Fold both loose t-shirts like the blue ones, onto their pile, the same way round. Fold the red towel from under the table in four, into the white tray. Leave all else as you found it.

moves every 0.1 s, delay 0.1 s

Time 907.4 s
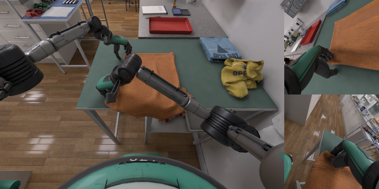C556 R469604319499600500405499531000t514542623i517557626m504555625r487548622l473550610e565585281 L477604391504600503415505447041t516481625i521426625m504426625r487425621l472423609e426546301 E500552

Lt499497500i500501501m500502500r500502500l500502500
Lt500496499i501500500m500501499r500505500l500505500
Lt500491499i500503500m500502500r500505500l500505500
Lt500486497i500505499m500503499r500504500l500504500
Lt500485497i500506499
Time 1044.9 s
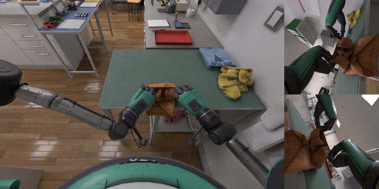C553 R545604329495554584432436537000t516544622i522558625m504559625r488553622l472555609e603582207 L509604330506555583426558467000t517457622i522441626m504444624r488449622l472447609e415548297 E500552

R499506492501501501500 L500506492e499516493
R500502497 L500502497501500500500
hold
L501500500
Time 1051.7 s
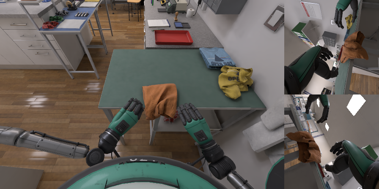C553 R551612311495532595438425523050t515514624i521579625m504580625r488579622l473581610e601575193 L492609314506554584423557469052t515487625i521420625m504420625r488419621l472417609e394558274 E500552

L481491505488504505500
L488494503492502503500
hold
hold
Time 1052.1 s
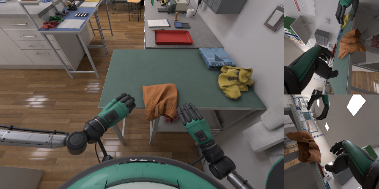C553 R551612311495532595438425523050t515514624i521579625m504580625r488579622l473581610e601575193 L485606315506568573418545465052t515487625i521420625m504420625r488419621l472417609e385546267 E500552

hold
hold
hold
R501504499499499507500t500496500i500504500m500503500r500504500l500504500
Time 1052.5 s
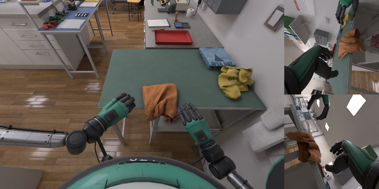C553 R551612311495532595438425523050t515514624i521579625m504580625r488579622l473581610e601575193 L485606315506568573418545464052t515487625i521420625m504420625r488419621l472417609e385546267 E500552

R503508498498497513500t500491500i500509500m500509500r500510500l500507500
R504509498498496515500t500486500i500514500m500514500r500514500l500510498
R504510498498496515500t500484500i500515500m500516500r500514500l500511496
R503510498497496515500i500511500r500511500l500508497
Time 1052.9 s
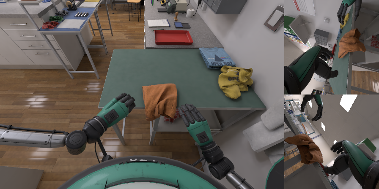C553 R551615310485533593452415522073t515503625i521591625m504591626r487591622l473590609e603575196 L485606315506568573418545464052t515487625i521420625m504420625r488419621l472417609e385546267 E500552

R503510498497496515500l499509496
R502510498498496515500
R501511499498497515500t500497500i500503500m500503500r500503500l499505497
R492514501502497515500t500494499i500506499m500506500r500506500l500506497
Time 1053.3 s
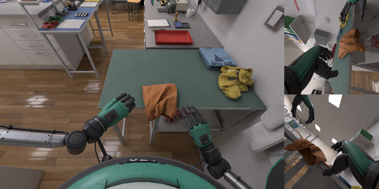C553 R552621309471531591474406523091t515494624i521600625m504600626r487600622l473597606e604578202 L485606315506568573418545464052t515487625i521420625m504420625r488419621l472417609e385546267 E500552

R481518504507496514500
R475519506509496514500l499506497
R474518507508496513500
R479510510505497507500
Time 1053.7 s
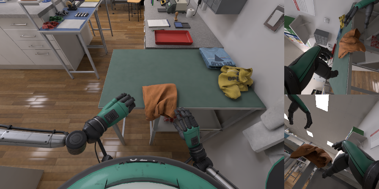C553 R544627311462514591492401512096t515489623i521605624m504605626r487605622l472603603e596588209 L485606315506568573418545464052t515487625i521420625m504420625r488419621l472417609e385546267 E500552

R485502514
R488499516
R489499516499500500500
R489499516
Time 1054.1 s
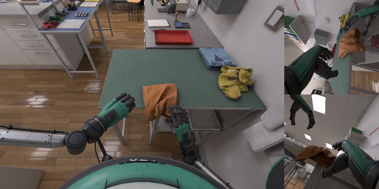C553 R536628318459510591496400509096t515489623i521605624m504605626r487605622l472604602e588595218 L485606315506568573418545464052t515487625i521420625m504420625r488419621l472417609e385546267 E500552

R488499516
R489498516
R490498515
R494500509
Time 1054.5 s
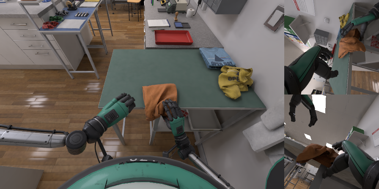C553 R532628324459510591496401509096t515489623i521605624m504605626r487605622l472604602e586597221 L485606315506568573418545464052t515487625i521420625m504420625r488419621l472417609e385546267 E500552

hold
hold
hold
R500499500
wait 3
R499496498
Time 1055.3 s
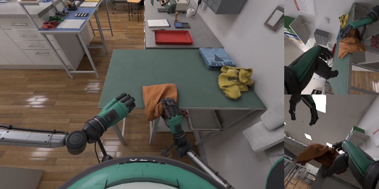C553 R531628326459510591496401509096t515489623i521605624m504605626r487605622l472604602e584598222 L485606315506568573418545464052t515487625i521420625m504420625r488419621l472417609e385546267 E500552

R499492497
R499491497
R499490497
R499491497
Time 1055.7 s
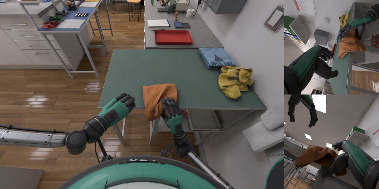C553 R530625325459511591496401510096t515489623i521605624m504605626r487605622l472604602e585597221 L485606315506568573418545464052t515487625i521420625m504420625r488419621l472417609e385546267 E500552

R499491497t500502501i500498501m500499500r500498500l500498501
R499491498499501500500t500503501i500499501r500495500l500496502
R498491498498502499500t500509502i500495501m500497500r500495500l500496502
R497491498498502499500t500501500i500499500m500499500r500501500l500501500
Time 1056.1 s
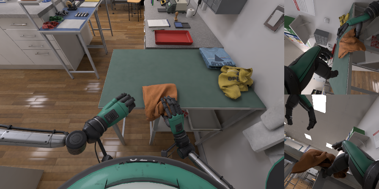C553 R530621324460511591496401510096t515490624i521604625m504604626r487603622l472602604e587596218 L485606315506568573418545464052t515487625i521420625m504420625r488419621l472417609e385546267 E500552

R498491498498502499500i500501500l500501499
R498491498497502499500l500502499e503496492
R498491499497503498500t500503500i500495500m500498499r500498500
R497490501495503498500t500507501m500496500r500496500l500497502
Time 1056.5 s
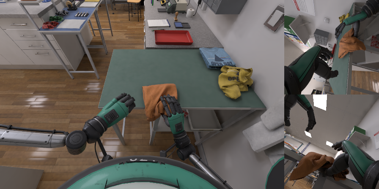C553 R529617323464516592494401515096t515491624i521603625m504603626r487604622l472602603e588594213 L485606315506568573418545464052t515487625i521420625m504420625r488419621l472417609e385546267 E500552

R497489503493503498500i500495500m500495500l501493504
R497488504491503497500t500504500i500496500m500494500r500496500
R497489503492503497500m500495500r500496500l500497501
R499493502496502498500t500505500i500497500m500499500r500492500l500497501
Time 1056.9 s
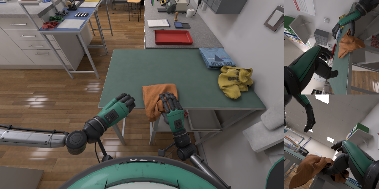C553 R528613324468526591491404525084t515498625i521596625m504597625r487599622l472596606e586593208 L485606315506568573418545464052t515487625i521420625m504420625r488419621l472417609e385546267 E500552

R500497501499501499500t500501500i500499500m500499500r500499500l500501500
R500499500r500499500l500501500
Rt500498500i500501500
Rt500499500
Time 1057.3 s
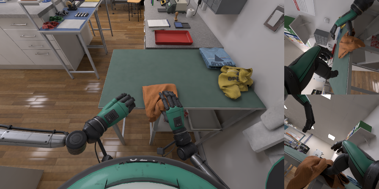C553 R527612324470531590490405529079t515500624i521594625m504595625r487595622l472596606e585593206 L485606315506568573418545464052t515487625i521420625m504420625r488419621l472417609e385546267 E500552

R500500500
R500500501
R500501501
hold
hold
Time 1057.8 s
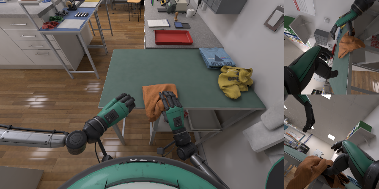C553 R527612325470530591490405529080t515499624i521594625m504595625r487595622l472596607e585593207 L485606315506568573418545464052t515487625i521420625m504420625r488419621l472417609e385546267 E500552

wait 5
R499500504497501499500t500501500i500499500m500498500r500499500l500499501
R498501508493502498500t500505500i500495500m500495500r500496500l500496502
R498502509492503498500m500495500
R498502508493503498500t500504500i500495500m500495500r500496500l500497501
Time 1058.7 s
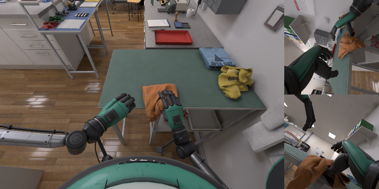C553 R527612327472535589489406534077t515501624i521593625m504593625r488593622l472594607e583593206 L485606315506568573418545464052t515487625i521420625m504420625r488419621l472417609e385546267 E500552

R499502508493502498500t500504500i500495500m500495500r500496500l500495501
R499502508493502498500t500504500r500496500
Ri500499500m500499500r500493500l500496500
Rt500510500i500496500m500498500r500493500l499498499
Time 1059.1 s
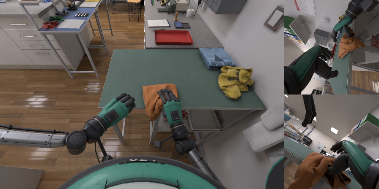C553 R527614330476546586488411544065t515506624i521586625m504586625r488588622l473585610e577595204 L485606315506568573418545464052t515487625i521420625m504420625r488419621l472417609e385546267 E500552

Rt500501500i500499500m500499500r500498500l499503498
R500499500500500500500t500506500i500496500m500497500r500496500l499499498
Rt500497500i500501500m499500500r500503500l500505499
Rm500501500
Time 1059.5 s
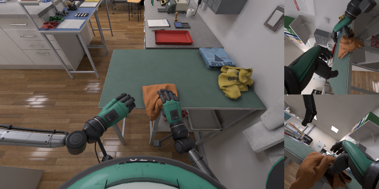C553 R526614330477547585488412545059t515511625i521584625m504585625r488583622l472584609e576595204 L485606315506568573418545464052t515487625i521420625m504420625r488419621l472417609e385546267 E500552

Rm500501500
hold
R500500500r500498500l500497500
R500501500499501500500t500505500i500497500m500499500r500494500l500494500
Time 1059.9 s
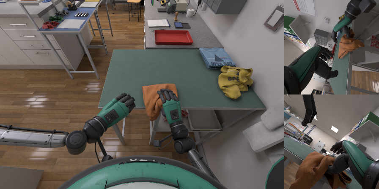C553 R526614330477547585488412545061t515508625i521585625m504585625r488585622l473588609e576595204 L485606315506568573418545464052t515487625i521420625m504420625r488419621l472417609e385546267 E500552

R500502500t500503500m500497500r500498500l500497500
R500502499499501500500t500502500i500499500m500499500r500496500l500497500
R500502499498501499500t500509499i500495500m500497500r500497500l500497500
R500503499t500502500i500497500
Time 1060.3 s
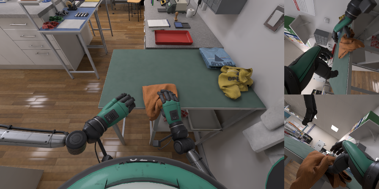C553 R527615330478548585488412547056t515511625i521582625m504583625r488581622l473582609e575595203 L485606315506568573418545464052t515487625i521420625m504420625r488419621l472417609e385546267 E500552

R500503499498501500500t500504500i500495500m500495500r500496500l500496500
R500502499t500503500i500496500m500495500
R501502499499501500500t500504500i500495500m500495500r500495500l500495500
R501502499499501499500t500504500i501495500m500495500
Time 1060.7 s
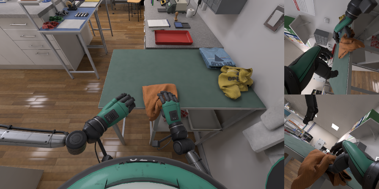C553 R527616330479550584488413549045t515517624i520576625m504578625r488576622l473578609e573595202 L485606315506568573418545464052t515487625i521420625m504420625r488419621l472417609e385546267 E500552

R500502499498501499500t500504500i501495500m500495500r500495500l500495500
R500502499498501500500t500504500i500496500m500495500
R500502499499501500500t500504500i500495500m500495500r500495500l500495500
R500502499499501500500t500504500m500495500
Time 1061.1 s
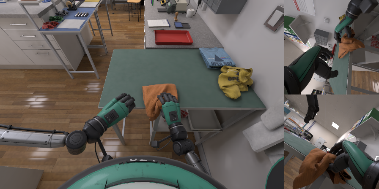C553 R527617329481552583489415551035t515521624i521571625m504572625r488571622l472573609e571594201 L485606315506568573418545464052t515487625i521420625m504420625r488419621l472417609e385546267 E500552

R501502499498501500500t500504500i500495500m500495500r500495500l500495500
R501502499t500504500m500495500l500497500
R500502499499501499500t500505500i500495500m500495500r500495500l500496500
R500503499498501499500t500505500m500496500l500497500
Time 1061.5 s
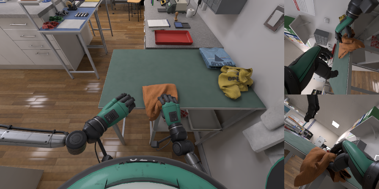C553 R527618329482554582489416553024t515526624i521565626m504565625r488565622l472567609e569594200 L485606315506568573418545464052t515487625i521420625m504420625r488419621l472417609e385546267 E500552

R500502499498501500500t500505500i500495500m500495500r500495500l500495500
R500502499499501500500t500505500
R500502499499501500500t500505500i500495500m500495500r500495500l500495500
R500501499498501500500t500505500
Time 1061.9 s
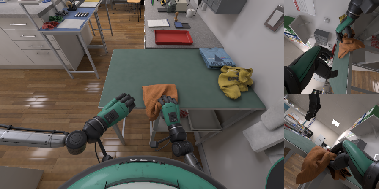C553 R527620328484556581489417555012t515532625i521560626m504559625r488559622l472562609e566594199 L485606315506568573418545464052t515487625i521420625m504420625r488419621l472417609e385546267 E500552

R500500500498501499500t500507498i500495499m500498499r500495500l500495500
Rt501519493i499489496m500495498r500494499l500494500
R500500500499501500500t503529487i499484493m500492496l500494500
Rt503527487i499484493
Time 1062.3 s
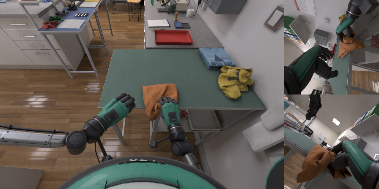C553 R527620328485558580489418557003t515538623i521556625m504557625r487554622l472556609e564594198 L485606315506568573418545464052t515487625i521420625m504420625r488419621l472417609e385546267 E500552

R500499500m500493497r500498500
hold
Rt503527487m501492497r500497500
Ri498483493
Rl500499500
Rm500491496r501497499
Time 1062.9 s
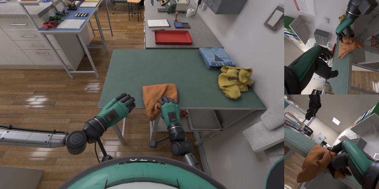C553 R527620328486558580490419557002t515539623i522556625m504556625r487552622l472552609e563593198 L485606315506568573418545464052t515487625i521420625m504420625r488419621l472417609e385546267 E500552

Rt503528487
hold
Ri498482493
hold
Rl500499500
Ri500482492r500497499
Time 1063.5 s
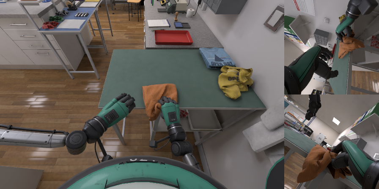C553 R527620328486558580490419557002t514539623i519556626m504555625r488552622l472552609e563593198 L485606315506568573418545464052t515487625i521420625m504420625r488419621l472417609e385546267 E500552

hold
Re494499499
Re489499498
hold
Re489499498
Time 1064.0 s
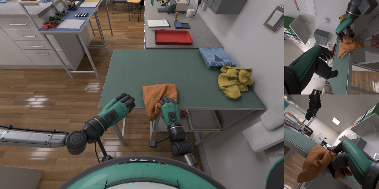C553 R527620328486558580490419557002t514539623i517556625m504555625r487552622l472551609e561593197 L485606315506568573418545464052t515487625i521420625m504420625r488419621l472417609e385546267 E500552

hold
Re488499498
hold
R499499500e489498499
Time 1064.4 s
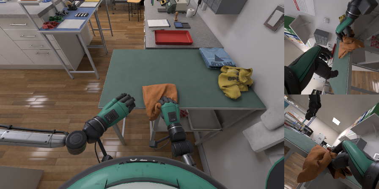C553 R527620328486558580490419557002t514539623i517556625m504555625r487552622l472551609e557593196 L485606315506568573418545464052t515487625i521420625m504420625r488419621l472417609e385546267 E500552

R499494502499500499500e491498499
R500488503497500499500e498499500
R500485504497500500500
R500484504497500500500
